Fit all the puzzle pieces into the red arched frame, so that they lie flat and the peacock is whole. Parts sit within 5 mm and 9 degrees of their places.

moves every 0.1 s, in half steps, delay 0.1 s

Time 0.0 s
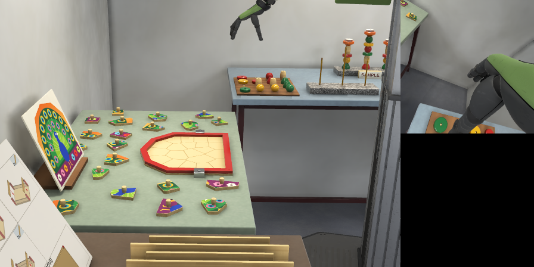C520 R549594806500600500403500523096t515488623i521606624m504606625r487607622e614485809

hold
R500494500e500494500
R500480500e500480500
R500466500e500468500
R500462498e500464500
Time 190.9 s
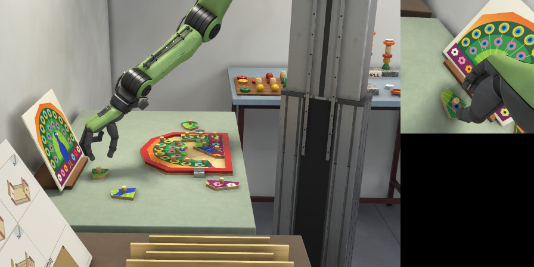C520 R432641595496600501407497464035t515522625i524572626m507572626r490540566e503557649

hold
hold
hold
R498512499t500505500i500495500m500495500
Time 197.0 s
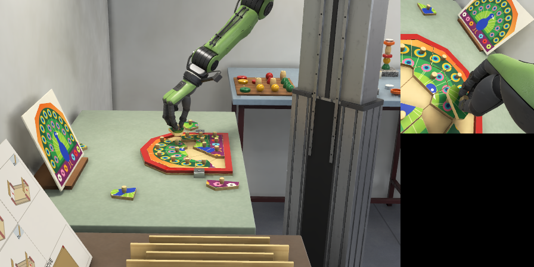C520 R486637650498600502414500449004t515535625i524555626m506555626r490542557e548548705

R540522506
R516528501
R504526499
R502520500
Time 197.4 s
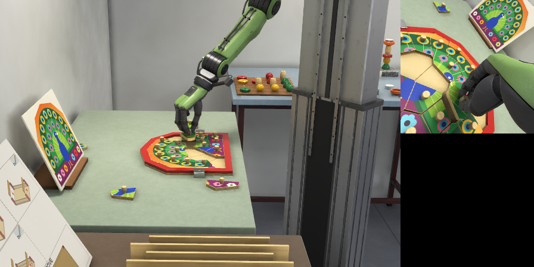C520 R493642651499600503416501445004t515535625i524555626m506555626r490542557e554548705

hold
R502502500
hold
hold
R500504500
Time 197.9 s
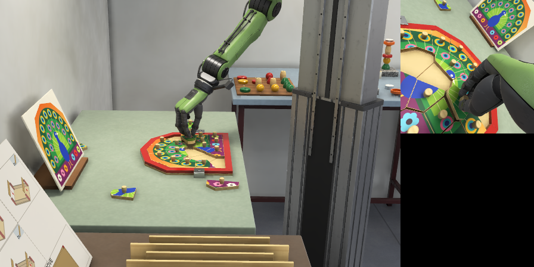C520 R493644651499600503416501446004t515535625i524555626m506555626r490542557e555549703

R500508500
R500508500500498500500
R500508500
R500508500500500500500
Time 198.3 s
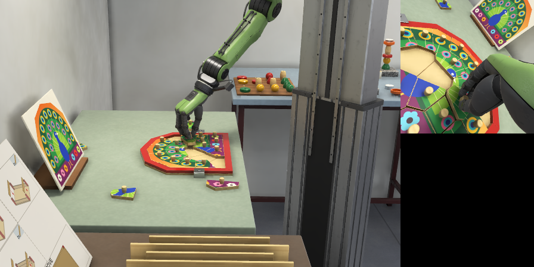C520 R493645652499600503416501445004t515535625i524555626m506555626r490542557e555550702

R500510498
R500510498i499496499r499501500
R500508500
hold
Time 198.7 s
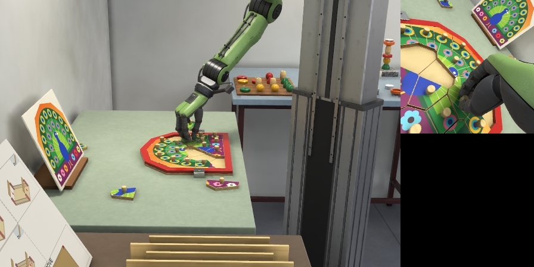C520 R494647651499600503416501445004t515536625i524555626m506555626r490542557e555551701

hold
hold
R500502500t500505499i500498499m500498499
Rt500499500i500499500m500499500
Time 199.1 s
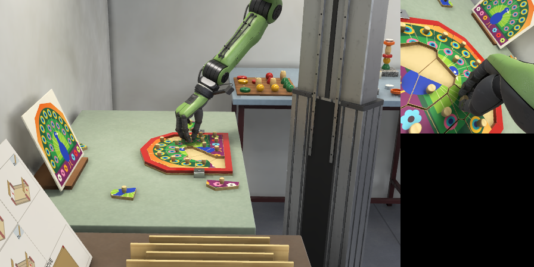C520 R494648652499600503416501445004t515536625i524555626m506555626r489542557e555551701

Rt500499500i500502500m500502500
R500498500t500497500i500503500m500503500
R500490500t500497500i500505500m500505500
R500480500t500493500i499510500m500509500r500499502
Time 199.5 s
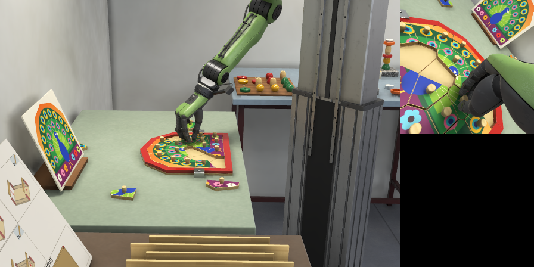C520 R493648652499600503416501445009t515533625i524557626m506557626r489542557e555551701

R501472504t500488500i499515500m500515500r500499505
R499468514t500491500m500512500r500499505
R500476539i500506500r501499505
R500486567498500498500r501499504
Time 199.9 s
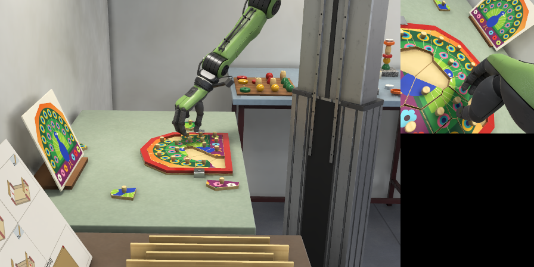C520 R493642654499600503416501445034t515523625i523572626m506571626r489541562e554548705

R499496598499502496500
R499500620499502494500
R497500630500504492500r500500501
R497500628500508490500
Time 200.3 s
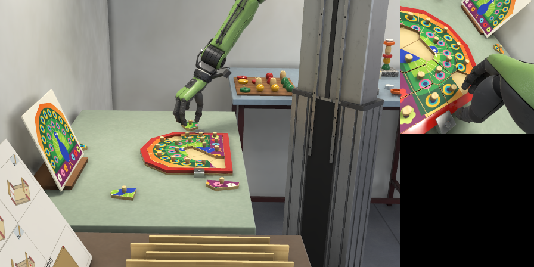C520 R493641676503600502416504446035t515522625i523572626m506572626r490540565e548536717

R497500610500510490500
R498500587500510492500
R498500555501508496500
R500502529
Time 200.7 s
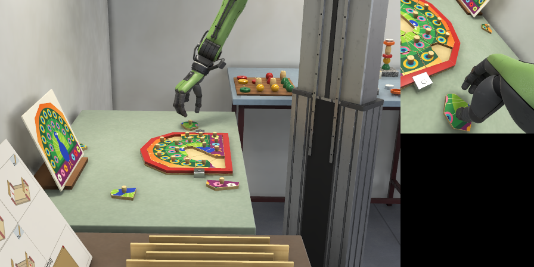C520 R493640698510600501413509452035t515522625i523572626m506572626r490540566e541527724

R500502510502502500500
hold
hold
R500500500500500500500
hold
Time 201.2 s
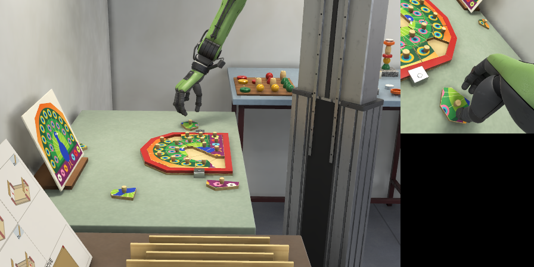C520 R493641700510599501412510453035t515522625i523572626m506572626r490540566e541526724

R500502500t500506500i500494500m500495500
R500512500502502502500t500507500i500493500m500494500
R500524500501502504500t500507499i500493499m500494499
R502530500501502506500t500506499i500493499m500494499
R500530500t500505500i500494500m500494500
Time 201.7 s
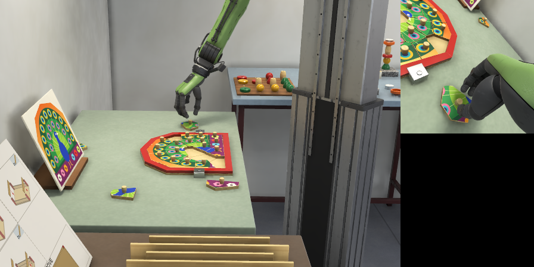C520 R493644701508600502411508454022t515529624i523564625m506566625r490540566e542529722

R500524498501502504500
R500518498t500503500i500495500m500495500
R500510500t500505500i500494500m500495500
R500506500t500505500i500494500m500495500
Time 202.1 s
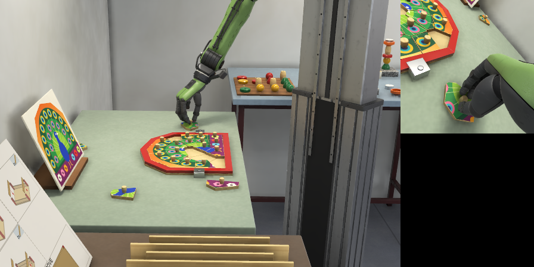C520 R493649701505600502411506455011t515533625i523558626m506560625r490540566e544535718

R500502500t500505500i500494500m500495500
R500500500500500500500t500502499i500497499m500499499
Rt501506497i499496498m500498498r500500499
Rt501509497i499496498m500497498r500500497
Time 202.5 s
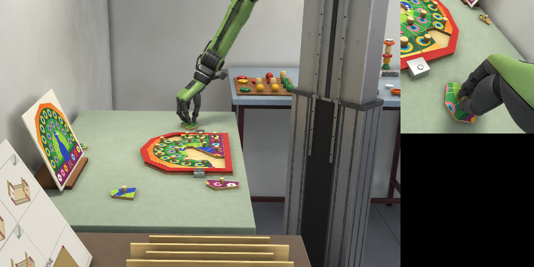C520 R493649701505600502411506455006t515535625i524554626m506557625r490540566e544535718

hold
R500498500r500500497
R500488500498500498500r500500497
R500474500
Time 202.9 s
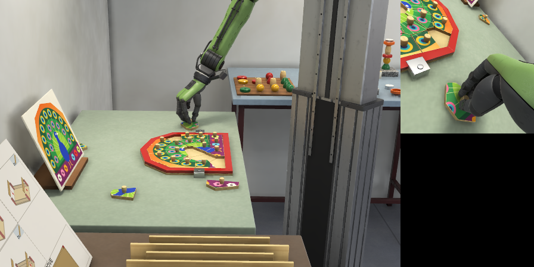C520 R493649701505600502411506455004t515536624i524554626m507557625r490540562e544535718

R498458500499498494500r500500497
R500450500498498489500
R504456499499506487500
R509466498501516486500r500501498
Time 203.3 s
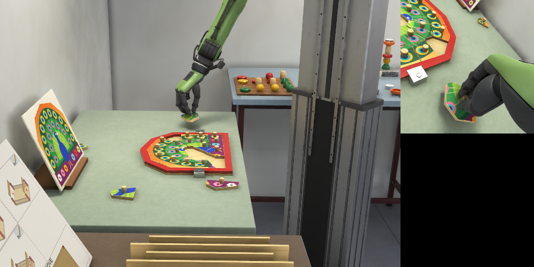C520 R493640701511599501411510455004t515536624i524554626m507557625r490540559e541527724

R515480495501530484500
R524492495503544484500
R528500494503554486500
R532500495505562487500
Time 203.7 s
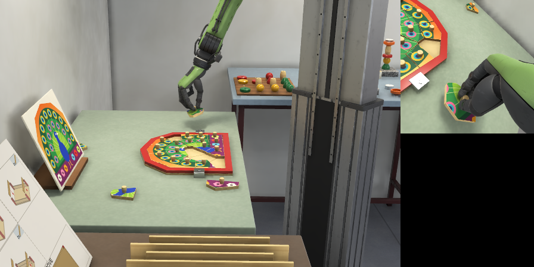C520 R497637700522598498404521479004t515536624i524554626m507557625r490541558e539521727

R533500497504566489500
R533500497506566491500
R532500495506568493500
R532498495505568497500
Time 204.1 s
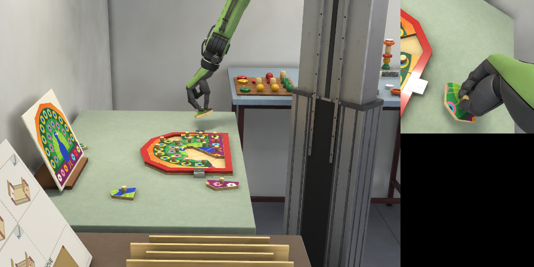C520 R504637699526596489408528527004t515536624i524554626m507557625r490541558e544522727

R534500495507568497500
R534500495508568500500
R534500493510568502500
R534500493510568502500
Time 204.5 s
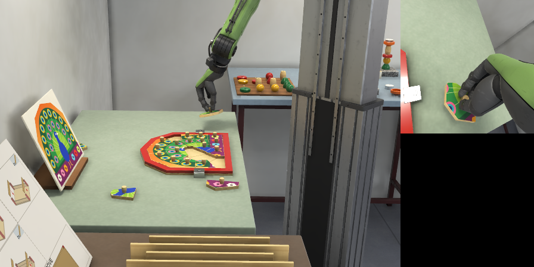C520 R511637697519596482434526570004t515536624i524554626m507557625r490541558e551527724

R532500493511566504500
R530500492511562504500
R528502494511554504500
R522504494511544504500
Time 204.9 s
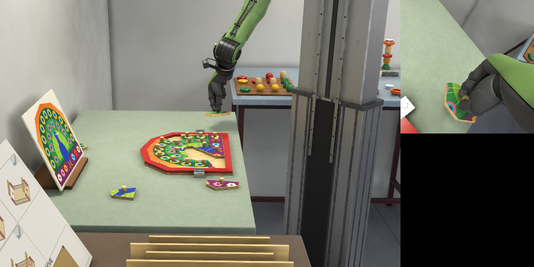C520 R517637696507598483474518595004t515536624i524554626m507557625r490541558e558533719

R515504495508530502500
R509504496504516501500
hold
hold
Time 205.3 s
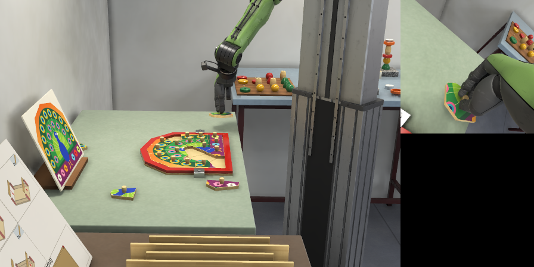C520 R520637695503599487493513599004t515536624i524554626m507557625r490541558e560537714

R500500500500500500500
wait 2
Rt502507498i499495498m499496498r499501500 B500500505
B500500513
B500500524
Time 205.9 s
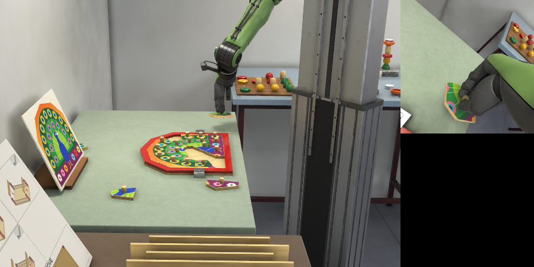C520 R519637695503599487492513599004t515536624i524554626m506557625r490542557e560538714

B500500534
B500500544
B500500552
R499498497 B500500559
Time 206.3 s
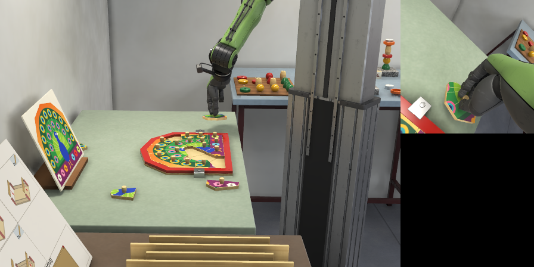C520 R513637687504599487481513597003t515536624i524553625m506556625r489542557e552538711

B500500565
B500500571
B500500576
B500500579
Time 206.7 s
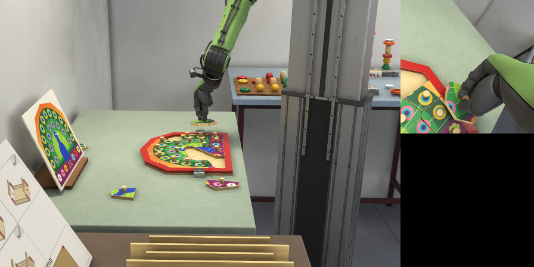C520 R503637671507599489462513592003t515536624i524553625m506556625r489542557e538538703

B500500580
B500500581
B500500581
B500500579
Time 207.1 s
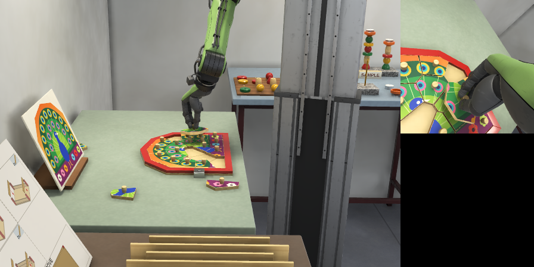C520 R496637650509599491441513580003t515536624i524553625m506556625r489542557e522538690

B500500576
B500500571
B500500565
B500500559
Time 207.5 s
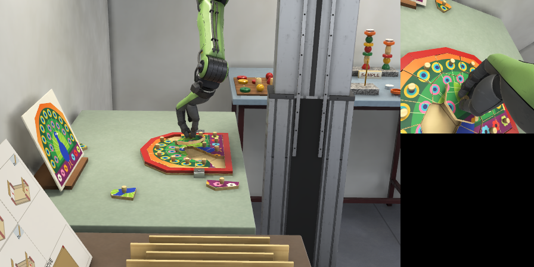C520 R495637629511599493425513565003t515536624i524553625m506556625r489542557e511538673

B500500551
B500500543
R501500502 B500500534
B500500525
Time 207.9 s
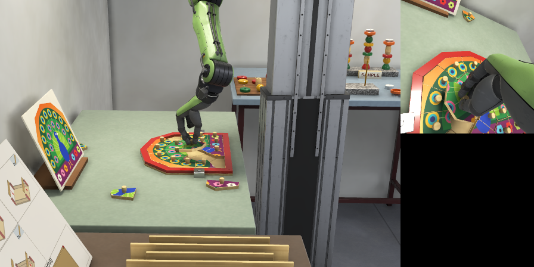C520 R496637616512599495416513553003t515536624i524553625m506556625r489542557e505538661

B500500514
R499500503
hold
hold
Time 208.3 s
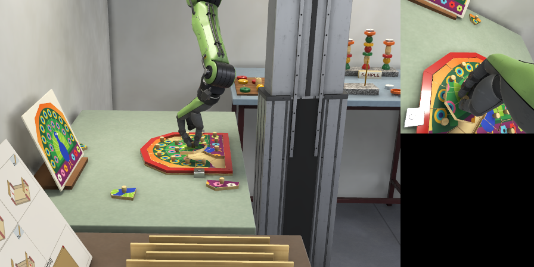C520 R497637613512599495414513550003t515536624i524553625m506556625r489542557e504538657

hold
Rt500507498
hold
hold
R504496505501506502500
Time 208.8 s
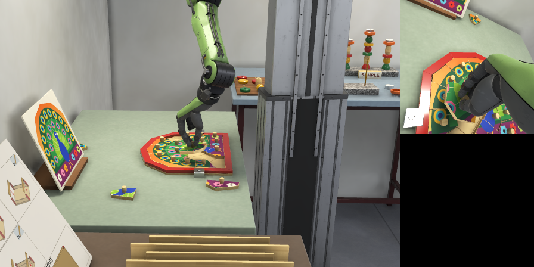C520 R496637613512599495414513550003t515536624i524553625m506557625r489542557e504537657

R509494511502516506500
R520496522503536512500
R527500530504552516500
R531504533506554519500
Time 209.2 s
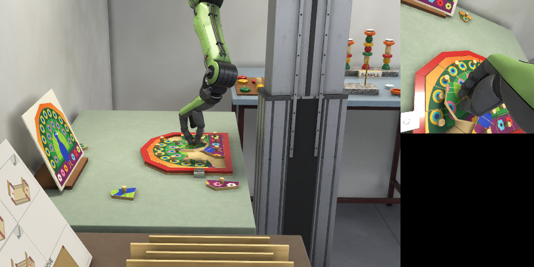C520 R498637616507600495422509562003t515536624i524553625m506557625r489542557e506539658

R527510530508548518500
R518520518505532513500
R509526507504516505500
R503526503
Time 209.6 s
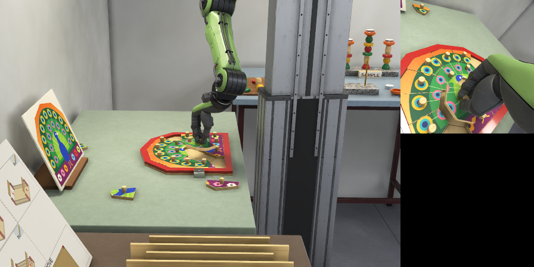C520 R503639622494600499446498584003t515536624i524553625m506557625r489542557e514545656

R501520502
R500510500499500498500
R502504499
hold
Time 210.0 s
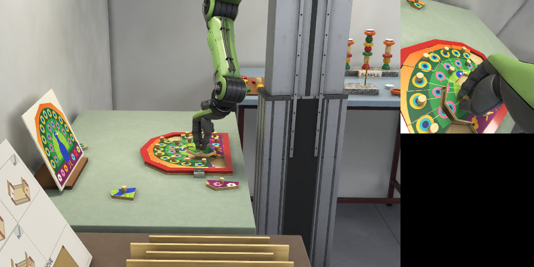C520 R503643622494600500448497586003t515536624i524553625m506557625r489542557e516547654

hold
R497504499498494496500
R497510497498490494500
R497512499
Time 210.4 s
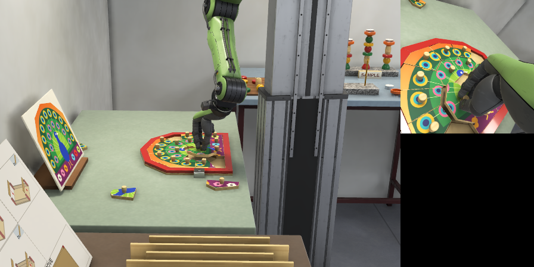C520 R503644622495600499447498585003t515536624i524553625m506557625r489542557e516547654

R500510500499498498500
R500510500
R498510501
R498510501
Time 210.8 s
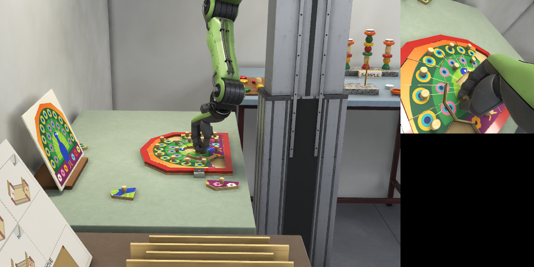C520 R503646622497600498445500583003t515536624i524553625m506557625r489542557e516548654

R500508500
R500504500
hold
hold
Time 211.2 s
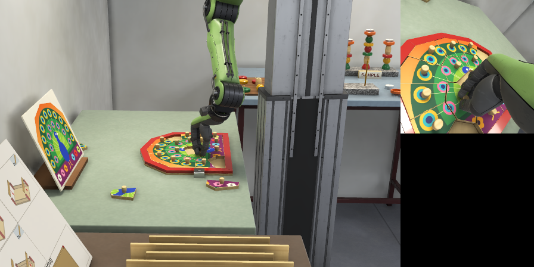C520 R503648622498600498445500583003t515536624i524553625m506556625r489542557e516548653

R500502500t501504499i499498499m500498499
Rt500499500i500499500m500499500
Rt500498500i500502500m500502500
R500500500t500497500i500503500m500503500
R500490500t500497500i500505500m500505500
R500478500t500493500i501512500m500509500r500499502
R498470496501496502500t500488500i500516500m500512500r500499505
